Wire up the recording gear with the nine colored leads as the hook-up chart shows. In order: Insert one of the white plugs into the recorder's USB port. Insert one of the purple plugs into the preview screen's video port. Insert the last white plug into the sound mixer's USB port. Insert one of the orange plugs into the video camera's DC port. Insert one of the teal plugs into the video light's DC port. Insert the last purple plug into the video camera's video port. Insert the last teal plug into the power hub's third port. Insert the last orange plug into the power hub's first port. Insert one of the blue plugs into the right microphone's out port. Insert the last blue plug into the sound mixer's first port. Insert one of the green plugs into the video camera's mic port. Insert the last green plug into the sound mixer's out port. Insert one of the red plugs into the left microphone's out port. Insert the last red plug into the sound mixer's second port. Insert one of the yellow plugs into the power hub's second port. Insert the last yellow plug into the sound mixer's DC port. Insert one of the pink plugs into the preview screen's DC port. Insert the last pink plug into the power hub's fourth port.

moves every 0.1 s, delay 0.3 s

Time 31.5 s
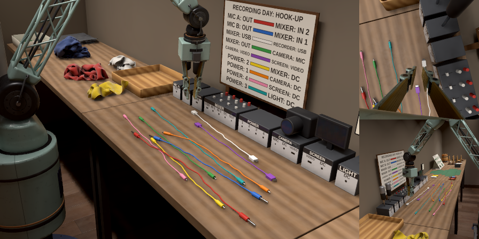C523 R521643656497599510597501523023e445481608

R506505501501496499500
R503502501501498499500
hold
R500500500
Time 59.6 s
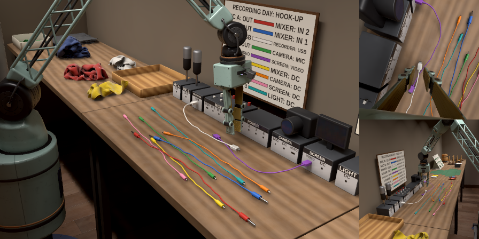C523 R559648581508599493429500429031e463487579

R500522498
R501527498
R500523498
R500514499
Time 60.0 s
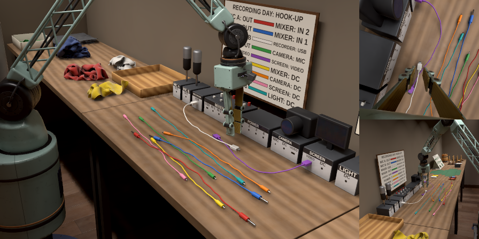C523 R559650580507599493429500429028e465488579

R499506500
hold
hold
hold
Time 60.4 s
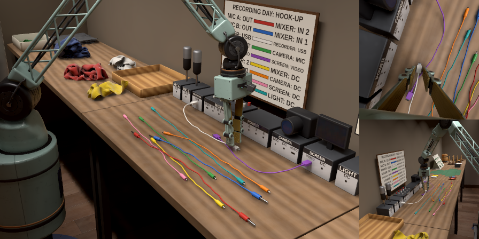C523 R559659580507600493429499429028e470492579

hold
R500502500
R500505500
R500506500
R500505500
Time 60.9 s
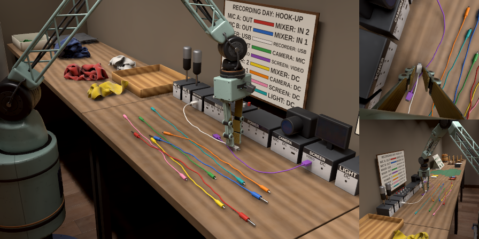C523 R559660580507599493429500429028e470492579

R500503500
hold
hold
hold
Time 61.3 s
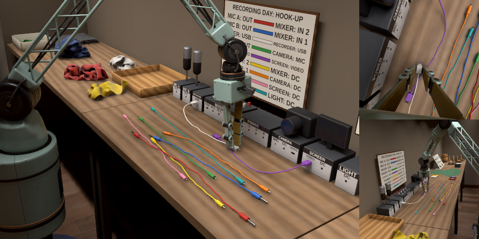C523 R559662580507599493429500429028e471493579

R503500503
R505500505
R507500507
R508500507
R508500508
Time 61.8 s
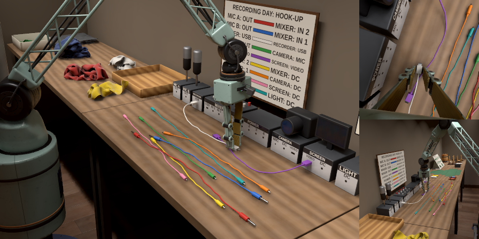C523 R559662580507599493429500429028e471494579

R507501506
R504503504
R501504501
R500503500
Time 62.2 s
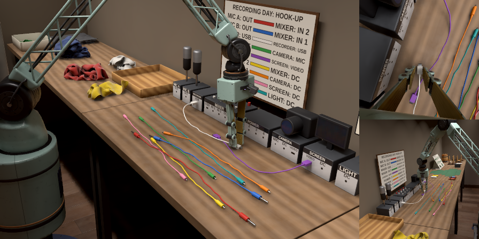C523 R562662583507599492429499429028e473495581

hold
hold
hold
R499500501
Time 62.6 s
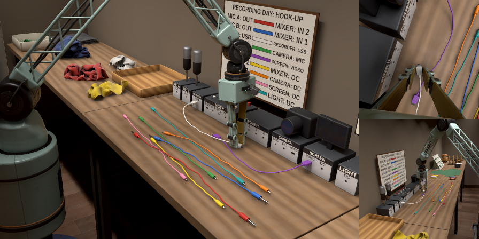C523 R563663584507599492429499429028e474496581

R497500503
hold
hold
hold
R500500500500500500488
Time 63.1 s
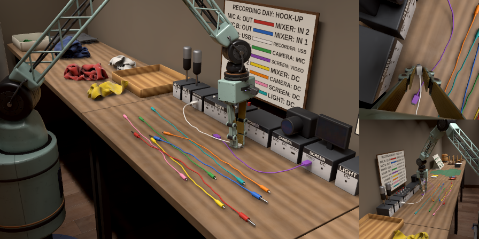C523 R563663584507599493429500429028e474496582

R500501500
hold
hold
hold
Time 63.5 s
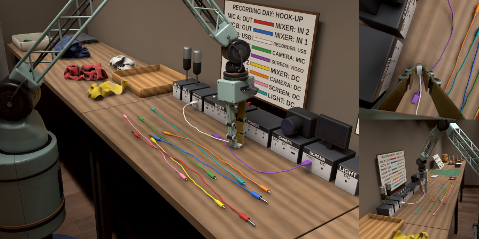C523 R563663585507599492429500429024e474496582

R500501500500500500495
hold
hold
R500492500501498500490
R500482501501495500500
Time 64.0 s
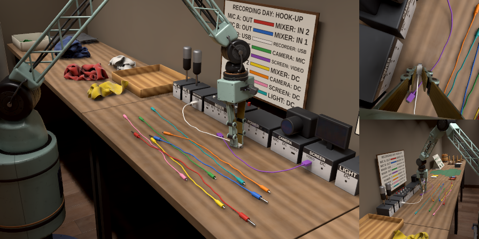C523 R563663585507599492429500429019e474496582

R497471505500490500500
R493469511500485501500
R486474521500482501500
R482483529500481501500
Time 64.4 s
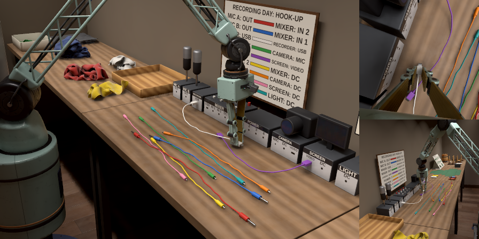C523 R563660585508599493432500427019e472494581

R479492534500481500500
R478496535500481501500
R477499536501481501500
R477501536501481501500
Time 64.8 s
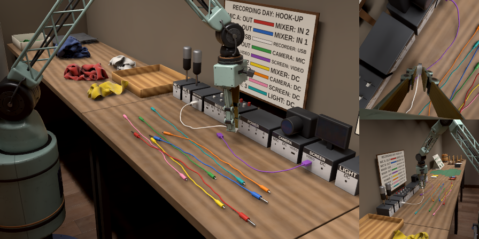C523 R558650593509599495451500413019e463487584

R478501535501481501500
R478501535501481501500
R478501536501481501500
R477502536501481501500
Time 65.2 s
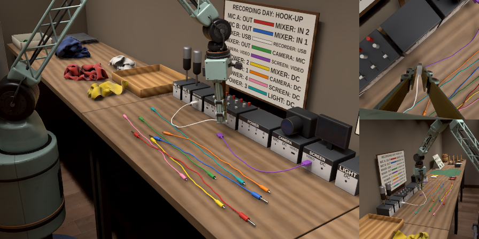C523 R548649607511599496477499403019e456484591

R477501536501481501500
R478501535501481501500
R479502536502481501500
R480503536502481501500
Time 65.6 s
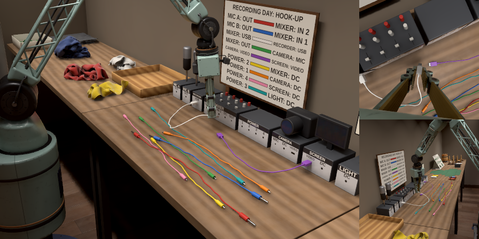C523 R539649622511599499504498400019e451481597

R482505537501481502500
R486506537501481501500
R495510534501484501500
R502511528502487501500
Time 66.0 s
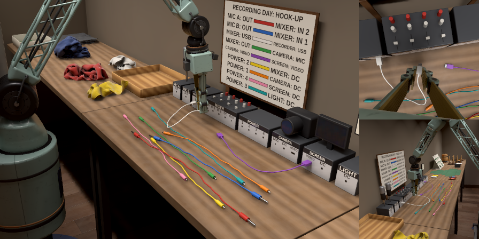C523 R530650637511599502532499405019e447480604

R507511518502492501500
R508508510
R507503504
R505501502
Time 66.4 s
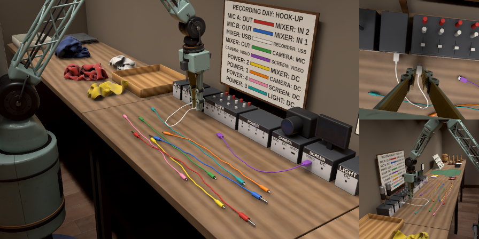C523 R527654651509600504553499415019e448483611

hold
hold
hold
R500500500500499500500
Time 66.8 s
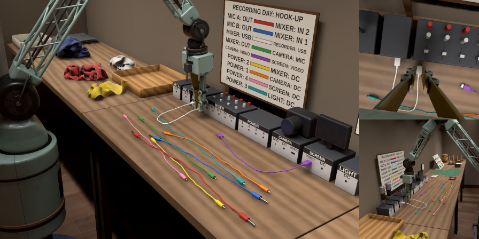C523 R530656654508600506555500417019e451486613

hold
hold
hold
R502500501
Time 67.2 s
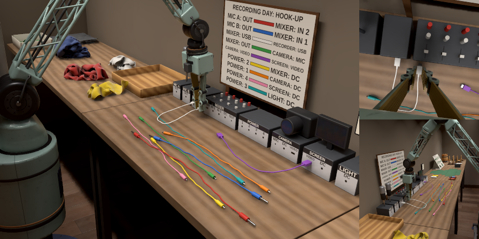C523 R530656654509599506556500417019e451485613

R504500502
R505501503
R504500503
R504500503500501499500
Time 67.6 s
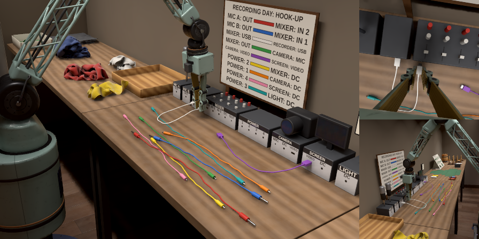C523 R531656654509599506556500417019e451486613

R505499503
R506501504
R506500504
R508501505
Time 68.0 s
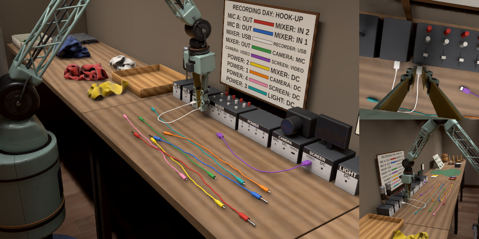C523 R532656655509599505555500417019e452487613

R508501505
R508501505
R508501505
hold
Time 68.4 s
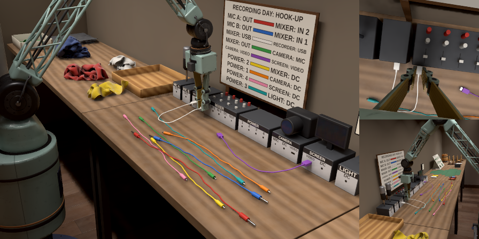C523 R533656656507600504555500417019e453488614

hold
hold
R509501506
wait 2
R509501506
hold
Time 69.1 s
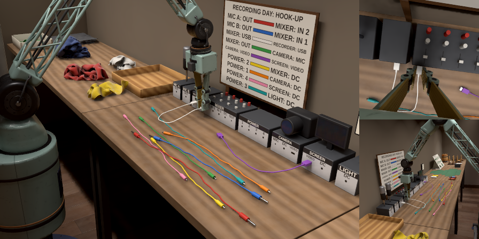C523 R533656656507600504555499417019e453488615

hold
hold
hold
R509501506
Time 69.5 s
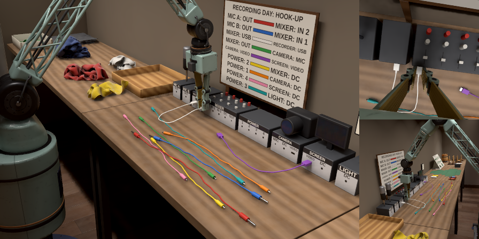C523 R534656656507600504555499417019e454488615

hold
R510501506
hold
hold
R511501507
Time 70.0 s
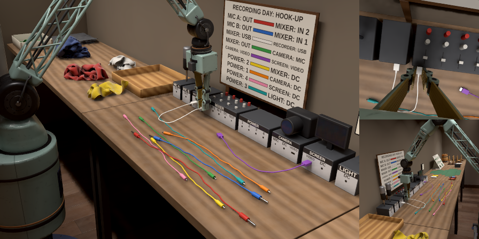C523 R534656656507600504555499417019e454488615

hold
R512501508
R513501508
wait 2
R513501508503500495500
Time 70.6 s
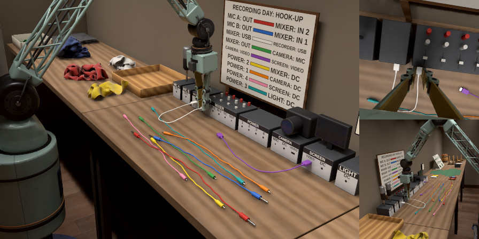C523 R534656656506600503556499417019e454489615

R513501508504500494500
R512500508504500494500
hold
R512499508503500496500
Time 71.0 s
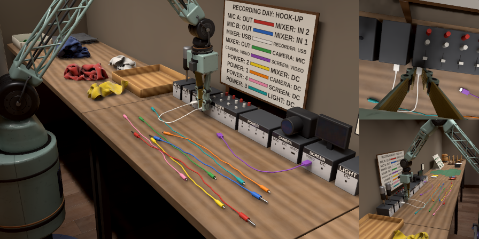C523 R534656657507600504556500417019e454489615

hold
hold
R506499504501500498500
R500499500499500500500
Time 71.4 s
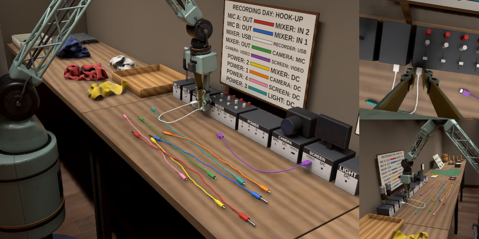C523 R534656657509599506556500417019e453488614

R499499499
hold
R498500499
hold
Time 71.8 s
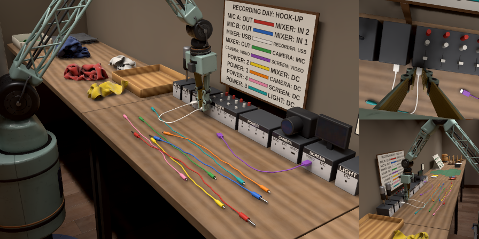C523 R534656657509599506556500417019e453487614

R499499499499500501512
hold
R500500500
R500500500
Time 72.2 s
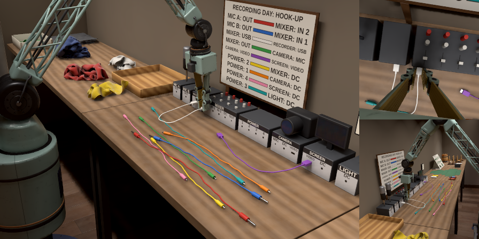C523 R534656657510599506556500417019e453487614

hold
hold
hold
hold
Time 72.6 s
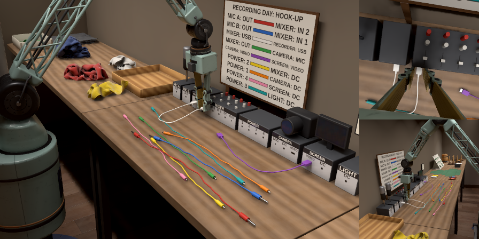C523 R534656657509599505556499417031e453488614

hold
R498493499
R497484496500501500493
R497473486501503500500
R499471474500507500500
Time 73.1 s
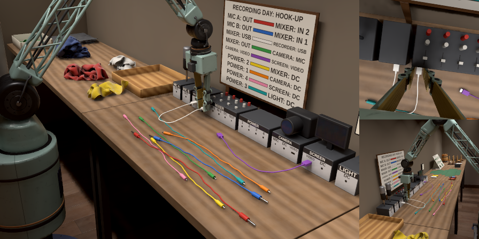C523 R534656656509599505556499417031e453488614

R505479461500511500500
R512491453500514501500
R517501447500516501500
R517502447499516501500
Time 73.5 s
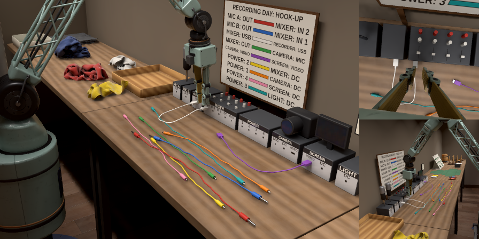C523 R533645649510599505550499413024e447482609

R517502448499516500500
R517502447498517500500
R516501446498517500500
R517501447498516500500
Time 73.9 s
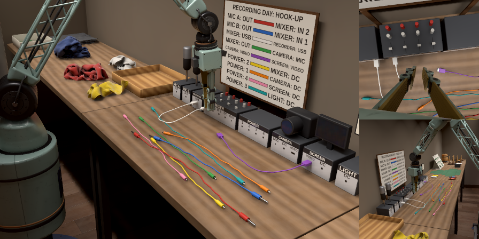C523 R539645628510599504530501405024e449480598

R517502448498516499500
R517502448498517499500
R517501448498517499500
R517501447498516500500
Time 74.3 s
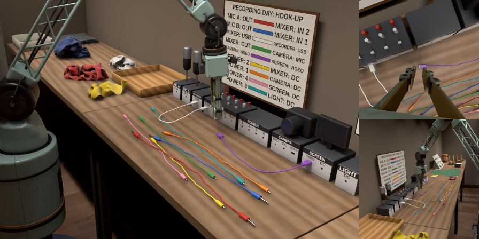C523 R546645606510600502507501400024e453481588

R517502447498516500500
R517503447498516499500
R517502447498517499500
R517501448498517499500
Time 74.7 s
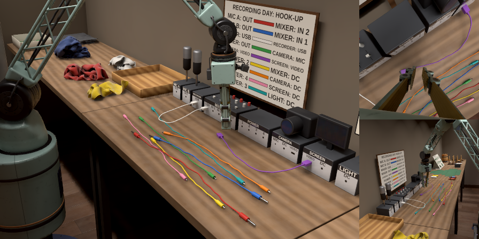C523 R553646584509600499483501401024e457483579

R518501448498516500500
R517502447498516500500
R517502447498516499500
R517502447498516499500
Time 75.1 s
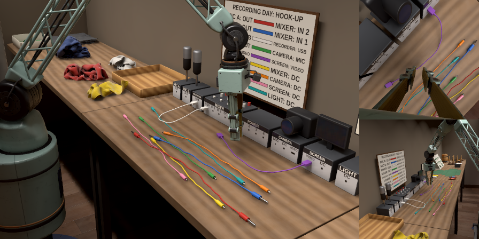C523 R560646562509600497460501408024e461486568

R516502448498516499500
R517502448499517499500
R517501449499516499500
R517502450498515499500
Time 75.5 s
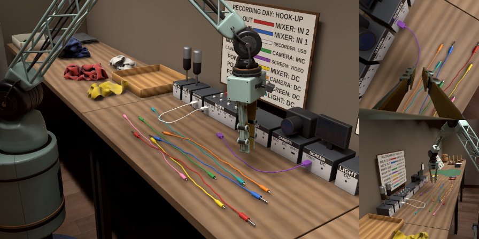C523 R566647540507600495440500420024e467490558

R514502458498513500500
R511502466498510499500
R508501477498506499500
R505501486498503499500
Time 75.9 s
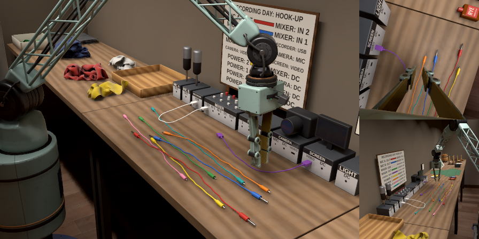C523 R573647519506600493424500435024e472496547

R503500494
hold
hold
hold
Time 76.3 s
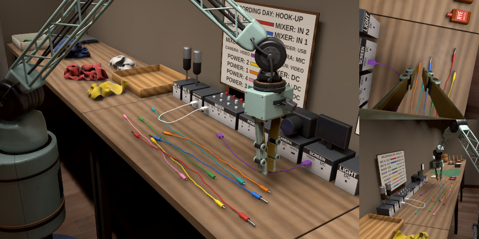C523 R576648511505600492419500442024e475500542

R500500500500501500500
R501500499500502500500
R501500498500502500500
R501501498500502500500
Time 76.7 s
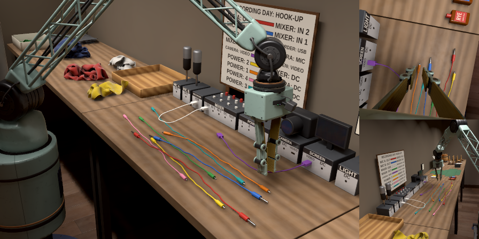C523 R576648511506599491419500442024e475500542

R500500498500502500500
hold
R500500500500501500500
hold
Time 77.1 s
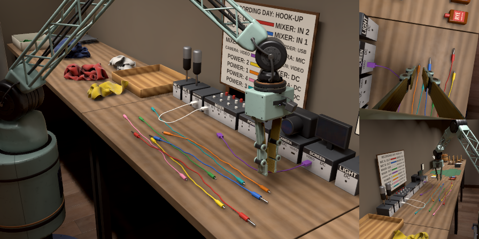C523 R576648510505599491417500444024e475500542

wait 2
R499506501
R498513502
R498521504
R498526505500500499500
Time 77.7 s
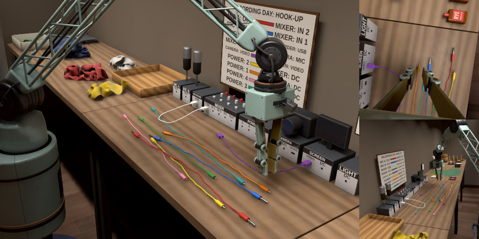C523 R576648510505599491416500445024e475500542

R498527504
R498524502
R500515501
R500509500
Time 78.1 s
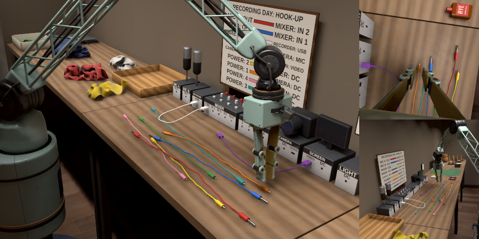C523 R575656511506599491416500445024e478502542

R500504500
R499502500
hold
hold
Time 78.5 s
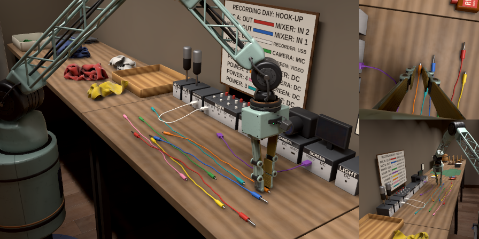C523 R575663512506599491416500445024e481505541

R500501500500500500485
hold
hold
hold
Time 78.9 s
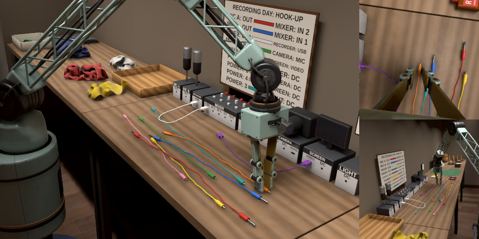C523 R575663512506599491416500445024e481505541

hold
hold
hold
R500501500500500500497
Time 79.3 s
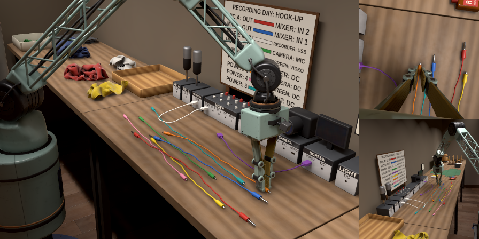C523 R575664512506599491416500445011e481505541

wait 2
R500493500500498500494
R500485500500495500494
R500478500500489500495
R501477502500483500500
R503478507500481501500
R504481514500481501500
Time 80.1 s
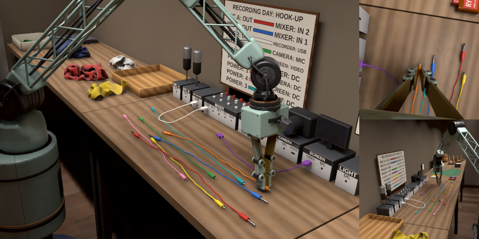C523 R575661512507599491418500443011e479504542

R505488519500480501500
R506491522500480500500
R507494524501480500500
R507497524501481500500
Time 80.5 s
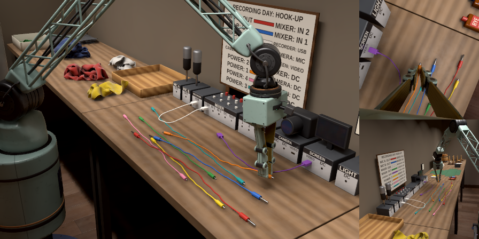C523 R576652515508599493436500424011e475500543

R507499523501481500500
R507500524501480499500
R506500525501480499500
R506501524501480500500
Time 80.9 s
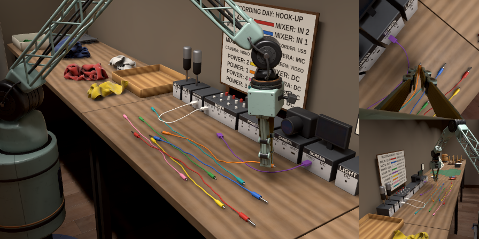C523 R578649524509599495460499408011e475499548

R507502524501481500500
R508503524501481500500
R507502524500480500500
R508503523500480500500
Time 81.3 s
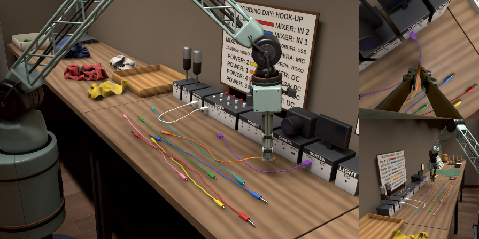C523 R581649534511599498488500401011e476499552

R509503523501481500500
R510504523501481499500
R510506522501480499500
R511507521501481499500
